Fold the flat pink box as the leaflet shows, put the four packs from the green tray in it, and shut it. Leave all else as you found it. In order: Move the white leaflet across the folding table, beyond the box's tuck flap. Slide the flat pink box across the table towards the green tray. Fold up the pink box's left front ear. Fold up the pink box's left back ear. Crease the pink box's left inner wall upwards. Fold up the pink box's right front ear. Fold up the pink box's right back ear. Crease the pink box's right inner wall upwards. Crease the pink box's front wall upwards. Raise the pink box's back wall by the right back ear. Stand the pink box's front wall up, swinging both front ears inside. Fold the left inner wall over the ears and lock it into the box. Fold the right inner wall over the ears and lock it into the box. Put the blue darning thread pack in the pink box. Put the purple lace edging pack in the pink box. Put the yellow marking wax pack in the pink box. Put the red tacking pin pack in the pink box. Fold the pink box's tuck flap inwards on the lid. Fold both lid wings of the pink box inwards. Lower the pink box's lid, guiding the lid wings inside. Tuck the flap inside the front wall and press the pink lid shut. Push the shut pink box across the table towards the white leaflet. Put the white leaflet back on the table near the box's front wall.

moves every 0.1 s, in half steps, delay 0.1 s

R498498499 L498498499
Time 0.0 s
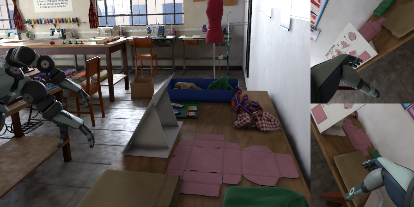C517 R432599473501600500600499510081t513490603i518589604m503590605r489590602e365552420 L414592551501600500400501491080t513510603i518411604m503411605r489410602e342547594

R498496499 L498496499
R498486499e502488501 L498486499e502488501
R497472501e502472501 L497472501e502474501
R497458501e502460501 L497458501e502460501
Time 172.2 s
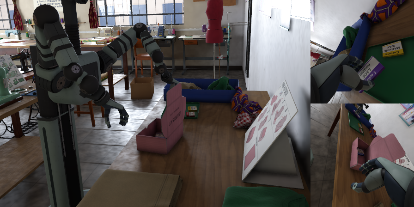C517 R455608539500600500583500556040t513513605i518565605m503565605r489566602e400505540 L524622690502600500420501441045t513490605i518433605m503433605r489433602e474530712

L497490420502570501500
L497494420501572498500
L495496420501572498500
L495496420500572500500e501526522
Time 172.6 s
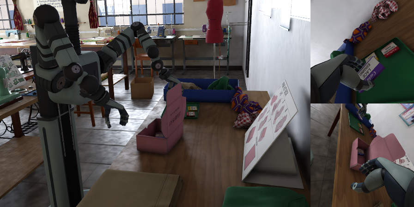C517 R455608539500600500583500556040t513513605i518565605m503565605r489566602e400505540 L524618673501600500401501486045t513491605i518433605m503433605r489433602e471530716

L495496420500570500500
L495496420500570500500
L495496420501572498500
L496496422500572500500
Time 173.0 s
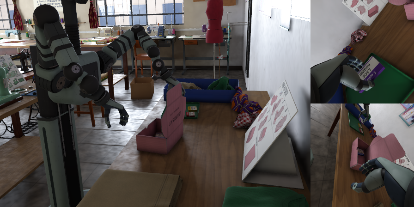C517 R455608539500600500583500556040t513513605i518565605m503565605r489566602e400505540 L523618657501600500407501536045t513491605i518433605m503433605r489433602e471534718

L496496422500572500500
L494496421500572500500
L493496417500572500500
L491496412500570500500
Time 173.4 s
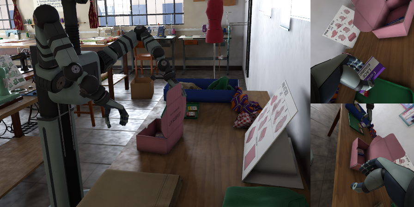C517 R455608539500600500583500556040t513513605i518565605m503565605r489566602e400505540 L522617640501600500436501577045t513491605i518433605m503433605r489433602e476534712

L486496402501568498500
L479496391501564498500
L471496386500552500500e537506407
L464498385499540502500
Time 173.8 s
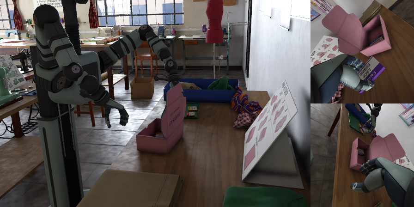C517 R455608539500600500583500556040t513513605i518565605m503565605r489566602e400505541 L520617620502600501480500598045t513491605i518433605m503433605r489433602e484533696

L459498390498524499500
L455498393498514499500
L455498395500510500500
L457500395500510500500t501487499r501502500
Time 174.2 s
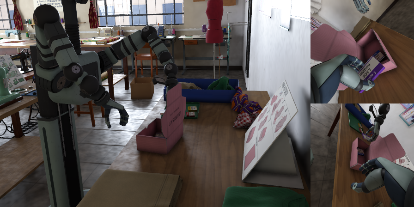C517 R455608539500600500583500556040t513513605i518565605m503565605r489566602e400504540 L512617596502600500501500600045t513491605i518433605m503433605r489433602e488534677

L457498394498508499500
L457498395498508499500
L455498395500508500500
L458498402500508500500
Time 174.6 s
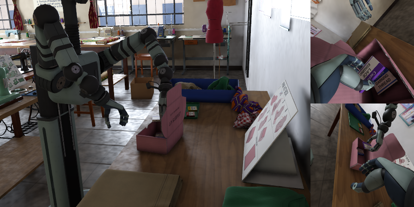C517 R455608539500600500583500556040t513513605i518565605m503565605r489566602e400504540 L503617574501600500508500600045t513490605i518433605m503433605r490433602e487535658

L473500439e491522448
L490498480
L501498503498500499500
hold
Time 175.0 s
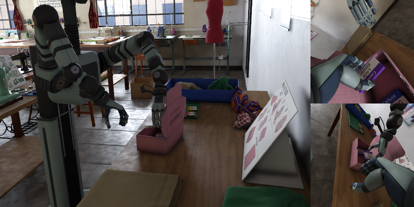C517 R455608538500600500583500556040t513513605i518565605m503565605r489566602e400504540 L497617560501600501512499599045t513490605i518433605m503433605r490433602e485539646

L499506504
L496538499
L495572496
L497592497
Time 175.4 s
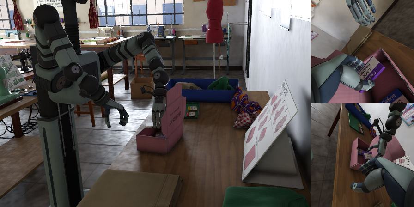C517 R455608539500600500583500556040t513513605i518565605m503565605r489566602e400504540 L497620560502600500512500599045t513490605i518433605m503433605r490433602e485540646

L497592497
L496570499
L497544501
L497518501
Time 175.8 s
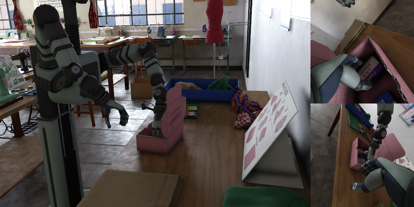C517 R455608539500600500583500556040t513513605i518565605m503565605r489566602e400504540 L497638559501600500512499599045t513490605i518433605m503433605r490433602e487552641

hold
hold
hold
L501498504t500490499i500505500m500502500r500502500
L501496504t500497500i500502500m500501500r500501500
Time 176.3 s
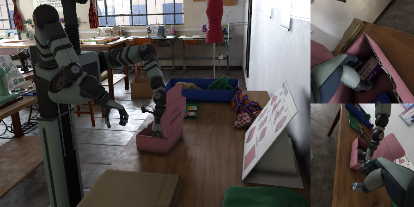C517 R455608539500600500583500556040t513513605i518565605m503565605r489566602e400504540 L497640558502600500512500599045t513491605i518433605m503433605r490433602e487553641

Lt500501500i500499500m500499500r500499500
L499490502
L499450502i500499500m500499500r500499500
L501408504t500501500i500499500m500499500r500498500
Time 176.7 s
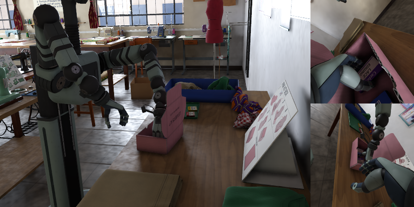C517 R455608539500600500583500556040t513513605i518565605m503565605r489566602e400504540 L497639559502600500512500599048t513492605i518432605m503432605r490432602e487553641

L504390518500498500500t500503500i500497500m500497500r500496500e494434536
L510400538500496500500t500507500i500493500m500493500r500492500
L526434569500494500500t499508500i500490500m500490500r500490500
L537468594500492500500t499509500i500489500m500489500r500489500
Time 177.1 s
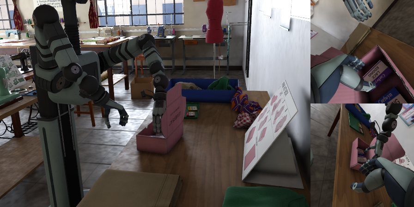C517 R455608539500600500583500556040t513513605i518565605m503565605r489566602e400504541 L498620562502600500510500599055t513496605i518428606m503428605r490428603e486540648

L543490611500492500500m500492500r500492500
L543496611500492500500
L541498610500492500500
L540496610500490500500e503500592
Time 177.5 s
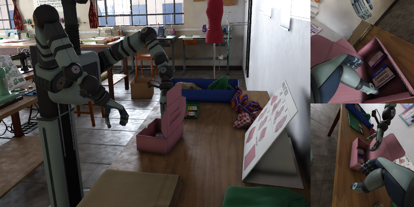C517 R455608539500600500583500556040t513513605i518565605m503565605r489566602e400504540 L507616583502600500505500600075t512504605i518417605m503417605r490417603e488534666

L541496610500490500500
L543498613500492500500
L545498613500494500500
L546498616
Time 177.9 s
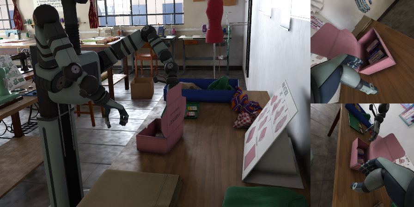C517 R455608539500600500583500556040t513513605i518565605m503565605r489566602e400504540 L516616605502600500498500600075t512505605i518417605m503417605r490416603e487534685

L547500619
L546502620502502501500
L548504623502504501500
L549504624500506500500
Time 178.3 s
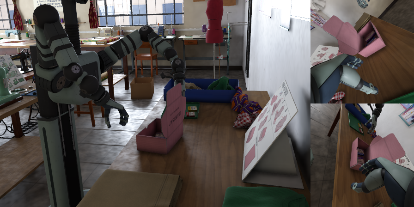C517 R455608539500600500583500556040t513513605i518565605m503565605r489566602e400504540 L526616630502600500497500600075t512505605i518417605m503417605r490416603e483535701

L551504626500508500500e490522539
L551504626501508498500
L548510623502506501500
L545518613502506501500
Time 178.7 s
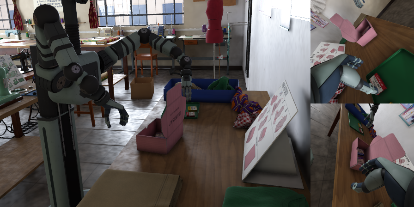C517 R455608539500600500583500556040t513513605i518565605m503565605r489566602e400504540 L536617656502600499502501600075t512505605i518417605m503417605r490416603e481539709

L534548589
L520572556501504498500
L508556526
L502520507
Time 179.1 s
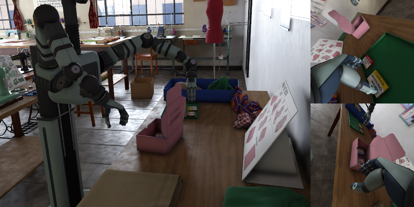C517 R455608539500600500583500556040t513513605i518565605m503565605r489566602e400504540 L544626675501600500506500600075t512505605i518417605m503417605r490416603e484547710

hold
hold
L496498499
hold
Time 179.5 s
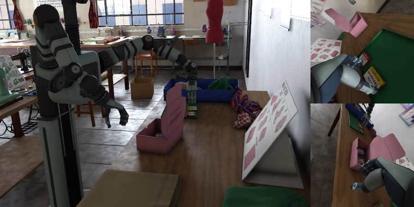C517 R455608539500600500583500556040t513513605i518565605m503565605r489566602e400504540 L545629676502600500506500600075t512505605i518417605m503417605r490416603e485548710

L501514503500496500500
L507538509500490500500
L507552511500488500500
L504548506
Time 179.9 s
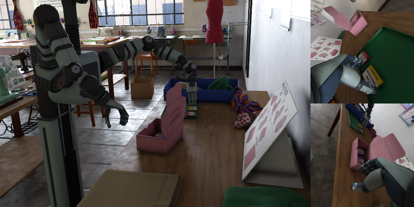C517 R455608539500600500583500556040t513513605i518565605m503565605r489566602e400504540 L545633677502600500503500600075t512505605i518417605m503417605r490416603e485551710

L499532502
hold
hold
L496500499
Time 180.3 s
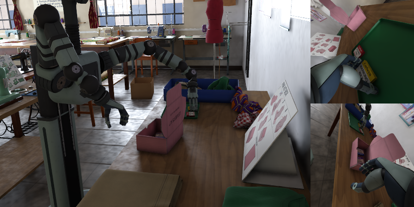C517 R455608539500600500583500556040t513513605i518565605m503565605r489566602e400504540 L546640678502600500500500600075t512505605i518417605m503417605r490416603e487556710

L498500499
Lt500497500i500503500m500503500r500502499
Lt500496500i500504500m500505500r500504499
Li500504500r500504500
Lt500496500i500504500m500505501r500506500
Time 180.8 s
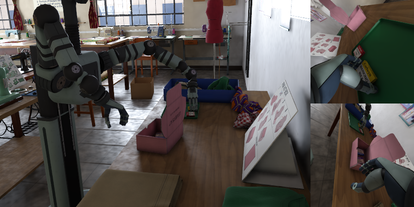C517 R455608539500600500583500556040t513513605i518565605m503565605r489566602e400504540 L546640677502600500500500600071t513502605i518420606m503418605r490419602e487556710

Lt500496500i500504500m500506501r500506500
Li500504500m500505500r500505500
Lt500502500i500504500m500505500r499500500
Li500499500m500505500
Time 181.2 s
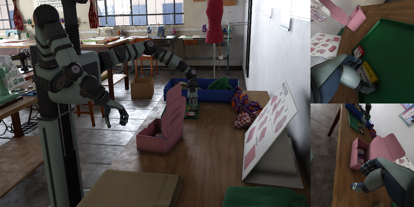C517 R455608539500600500583500556040t513513605i518565605m503565605r489566602e400504540 L546640677502600500500500600063t513499605i518424605m503423605r490424602e487556710

Lm500505500r500499500
Lm500505500
Lt500499500i499500500m500501500r500501500
Lt500494501i500503500r500501500
Lt500489501i500506500m500502500r500502500
Lt500488501i500506500m500503500r500502500
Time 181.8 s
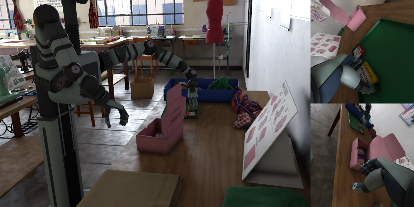C517 R455608539500600500583500556040t513513605i518565605m503565605r489566602e400504540 L546640677502600500500500600064t513501605i518424605m503425605r489424602e487556710

Lm500504500
Li500506500m500505500r500502500
L498476499
L498432499
L491400482
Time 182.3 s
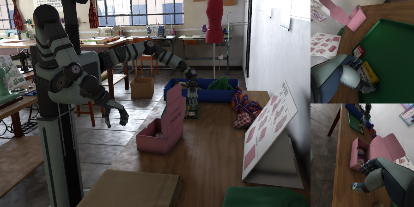C517 R455608539500600500583500556040t513513605i518565605m503565605r489566602e400504540 L546639678502600500500500600060t513499605i518426605m503426605r489425602e486555710

L479398458
L466424428500498500500e481450500
L457456400e489466494
L452480385499496502500e498478487
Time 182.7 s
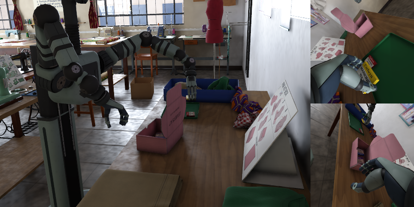C517 R455608539500600500583500556040t513513605i518565605m503565605r489566602e400504540 L543620670502600500499500600060t513499605i518426605m503426605r489425602e481542711

L449490380e506482477
L447494379500496500500e511486470
L445494379e514488460
L445494381500498500500
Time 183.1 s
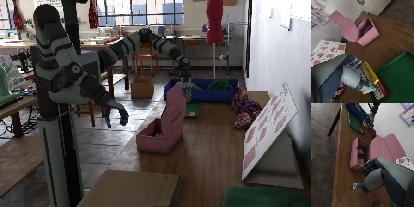C517 R455608539500600500583500556040t513513605i518565605m503565605r489566602e400504540 L533618646501600500497500600060t513499605i518426605m503426605r489425602e482538707

L449494382
L452494385
L452496385498504499500
L455496388498508499500
